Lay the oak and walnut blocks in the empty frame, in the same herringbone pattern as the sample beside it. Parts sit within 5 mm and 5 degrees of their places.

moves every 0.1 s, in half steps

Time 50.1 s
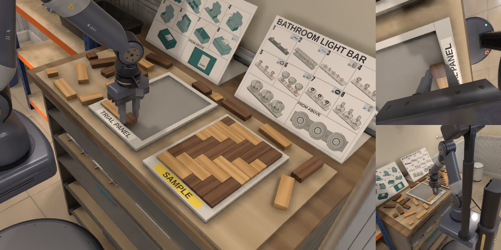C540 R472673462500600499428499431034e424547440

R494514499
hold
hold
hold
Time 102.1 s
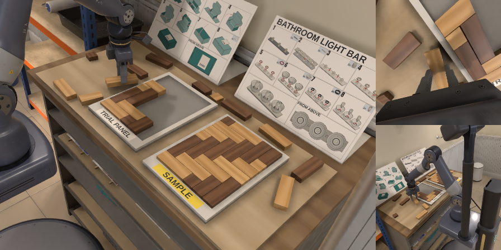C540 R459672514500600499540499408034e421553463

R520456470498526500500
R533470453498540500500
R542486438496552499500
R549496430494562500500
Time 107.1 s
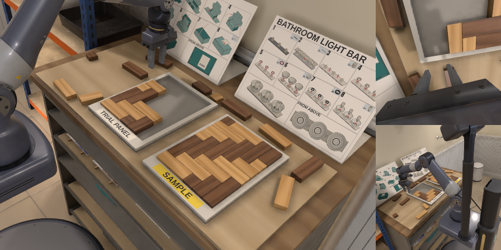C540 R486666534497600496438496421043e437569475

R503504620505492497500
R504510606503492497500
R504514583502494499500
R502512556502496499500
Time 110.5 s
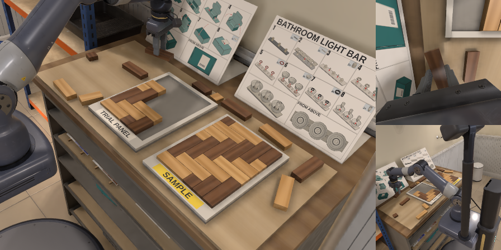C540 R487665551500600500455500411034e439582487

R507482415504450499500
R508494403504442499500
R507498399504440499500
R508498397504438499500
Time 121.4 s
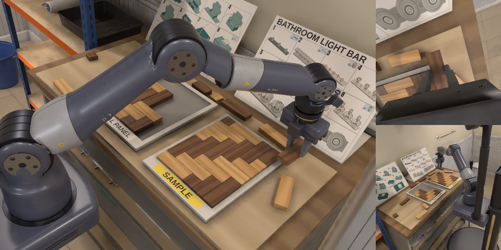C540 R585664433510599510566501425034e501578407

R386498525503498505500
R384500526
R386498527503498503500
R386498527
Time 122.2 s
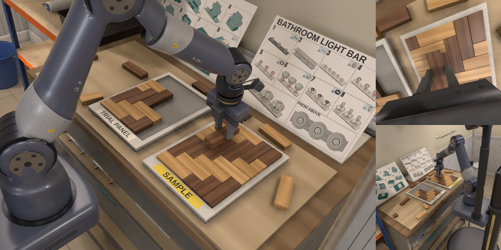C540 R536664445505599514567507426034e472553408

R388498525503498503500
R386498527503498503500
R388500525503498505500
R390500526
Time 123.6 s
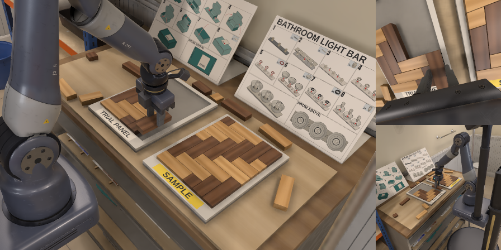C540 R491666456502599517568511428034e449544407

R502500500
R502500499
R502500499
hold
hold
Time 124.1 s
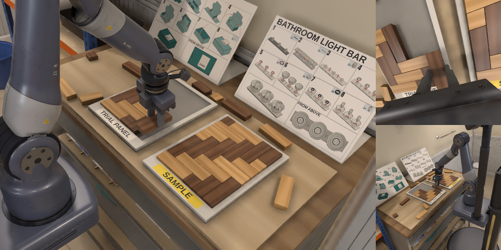C540 R492666456502599517568511428034e449544408

R498510500502498500500
R496520499
R496524499
R496522501500500502500
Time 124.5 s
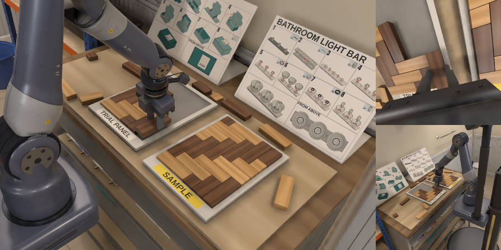C540 R491670456501598518569512429034e451545409

R496518499
R497514497
hold
hold
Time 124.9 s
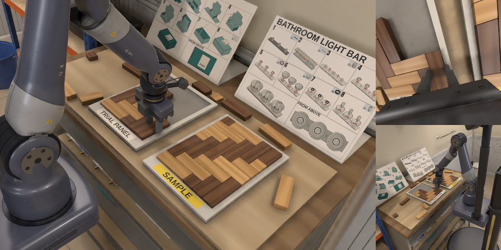C540 R490673456501598518569512429034e453546411

hold
R500500500500500500510
R500500500500500500509
hold
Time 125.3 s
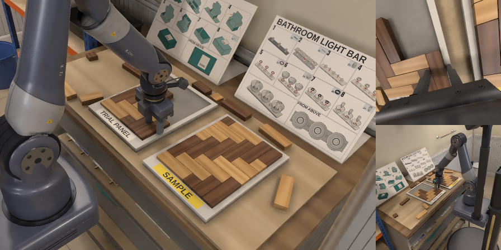C540 R490673456501598518569512429043e453546411

hold
R500492498
R500476498
R503466497
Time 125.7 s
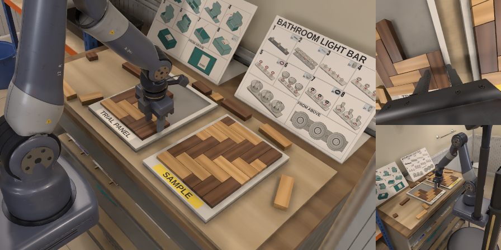C540 R490670456501598518569512429043e452546410

R510464492500498500500
R527474482498496500500
R553488468496492499500
R577498457496490501500
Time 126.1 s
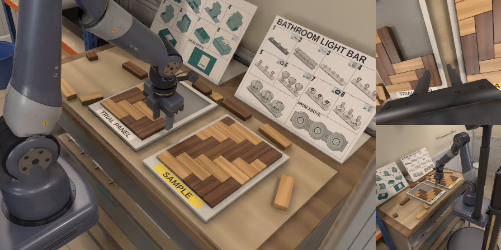C540 R499666451500599516572511431043e451545407

R594500447494488500500
R599500443494486499500
R603500442494486499500
R602500441494486499500
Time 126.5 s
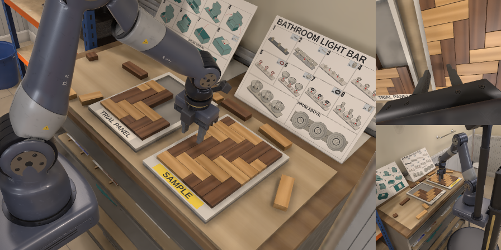C540 R520666439498599512579509439043e463548406

R601500443492486498500
R601500443492486498500
R603500442492486498500
R602498441494486499500
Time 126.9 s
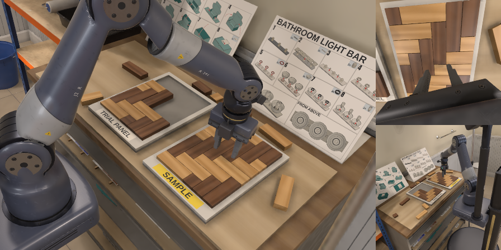C540 R543666427498600507585506447043e476555403

R601498443495486497500
R602500441495484497500
R601500443493484496500
R597504444493486496500
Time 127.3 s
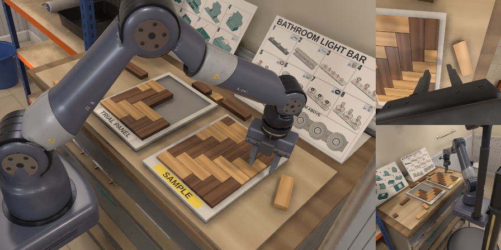C540 R565666414499600503590502457043e490565400

R585512451495490497500
R568514461497492497500
R546512474497494497500
R524506486498496500500
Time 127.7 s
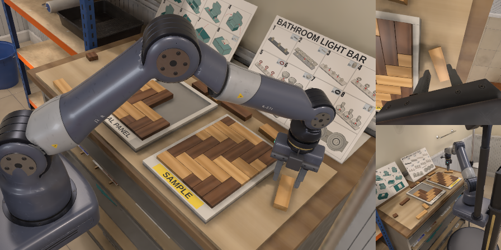C540 R578669407500600500593500463043e500575397

hold
hold
hold
hold
hold
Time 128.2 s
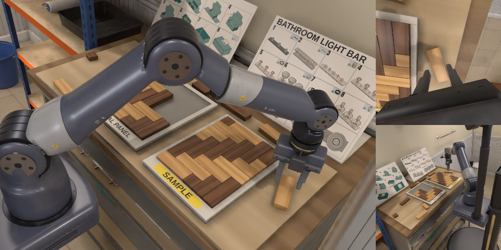C540 R578669406499600500593501463043e501576397

R496498501
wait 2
R498498500
hold
R498502500
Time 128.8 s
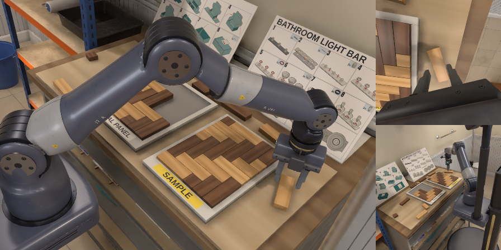C540 R578669407499600500593501463043e501576397

R498522500
R499542498499500498500
R499536498
R498518500
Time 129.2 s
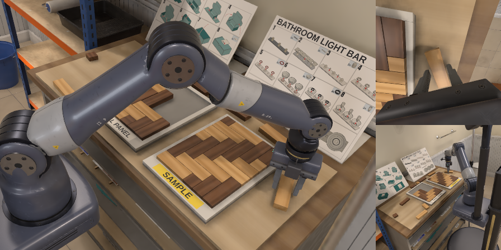C540 R578676406500600500593500463043e502578397

hold
hold
R498498500500500500460
R498498500500500500460
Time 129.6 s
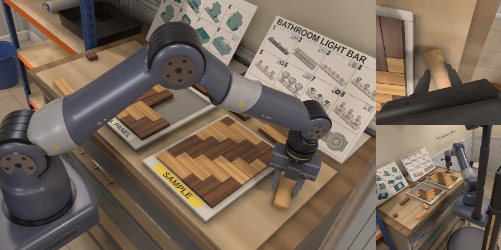C540 R578677406500600499593500463038e502578397

R498498500500500500460
R498498500500500500465
hold
hold
R498482500
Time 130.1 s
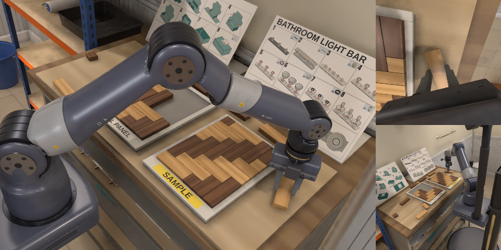C540 R578676406500600499593500463034e502578397

R498466500
R493452504500496500500
R483448512500492500500
R461454531501486502500
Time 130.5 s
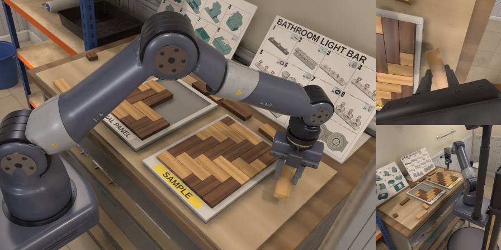C540 R576667409500600500594500467034e499574398

R438472550501476502500
R419486566501468502500
R407492575501464504500
R404498579499462504500
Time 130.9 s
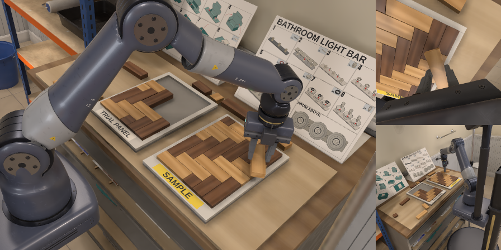C540 R558664423498600500600502490034e489564403

R404500577499462504500
R404498579501462504500
R406498577501464504500
R406498577501462504500
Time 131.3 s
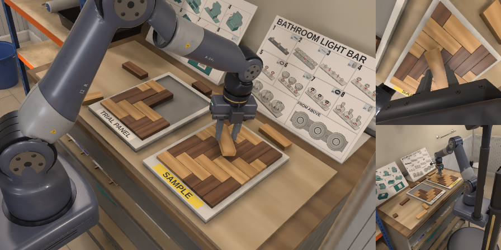C540 R538664441496600498598505519034e478557410

R406498577501462504500
R404498577499462504500
R404498577499462504500
R406498577499462504500
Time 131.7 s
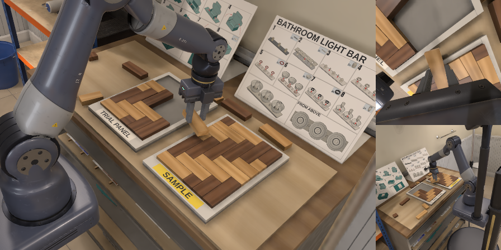C540 R517664458494600496588507546034e468554417

R409500576499464504500
R414508569499466504500
R425512559499470504500
R448512543500480502500
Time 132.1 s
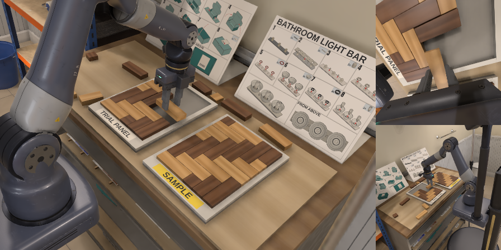C540 R501665471493600493576510565034e461554425

R467510525500488502500
R485506511
R498500501502498500500
R500498498
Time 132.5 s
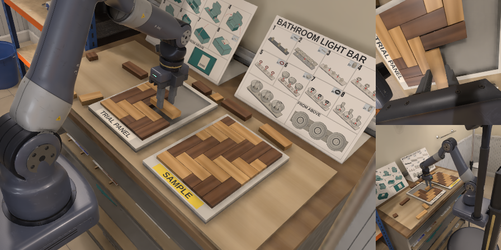C540 R497667475493599493572510569034e460555427

hold
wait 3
R503498497
hold
hold
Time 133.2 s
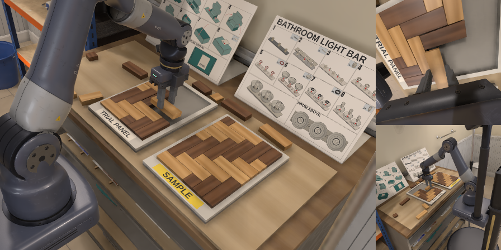C540 R497667475493599493572510569034e460554427

hold
R496510499
R494520499
R492524498498500500500
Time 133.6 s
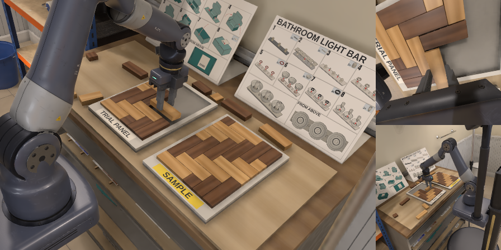C540 R497669475493599493572510569034e460555428

R494522499
R496518499
R497512497
R497506497
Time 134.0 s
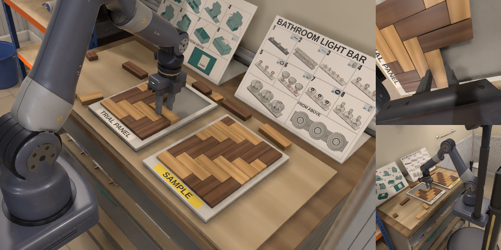C540 R496673475493599492572511569034e461557430

hold
hold
R500500498500500500510
R500500498502500500509
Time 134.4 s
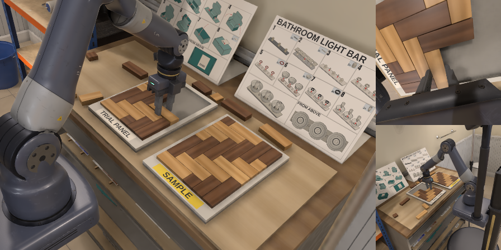C540 R496673475493599492572511569038e461557430

hold
hold
R499492498
R499476498
